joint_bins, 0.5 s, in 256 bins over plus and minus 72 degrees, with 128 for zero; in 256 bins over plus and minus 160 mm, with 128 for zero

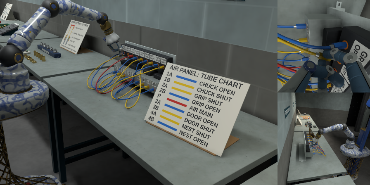R joints -24 46 -26 66 4 49 34, 723 50 191, 39 -20 -90, 80 -41 44, 17, tips 0 28 101, 11 0 143, -10 1 143. Torso joints 563. Base. Camera -236 -1452 609, 56 75 -36, 81 -59 2

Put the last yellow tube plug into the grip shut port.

141 129 139 120 132 134 105 23 128 128 128 128 128 128 128 128 128 128 128 128 128
